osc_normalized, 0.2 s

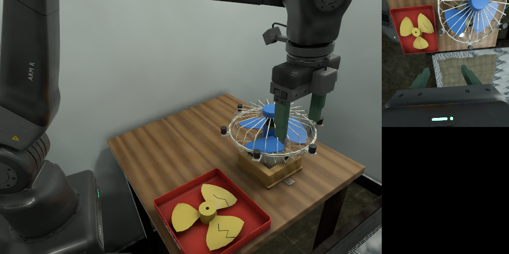R 604 -197 289, 0 0 -100, 98 20 0, 80. Camera 308 -524 571, 22 81 -55, 94 -33 -11

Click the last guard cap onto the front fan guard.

done
